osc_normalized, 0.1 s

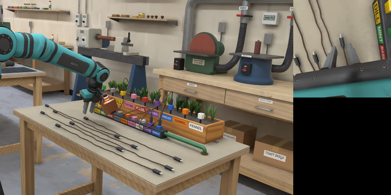R 784 93 52, 8 35 -93, 98 -21 0, 29. Camera -398 -1068 505, 81 55 -22, 57 -82 6

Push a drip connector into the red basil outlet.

[0.004, 0.011, -0.055, 0.000, 0.000, 0.000, 0.48]
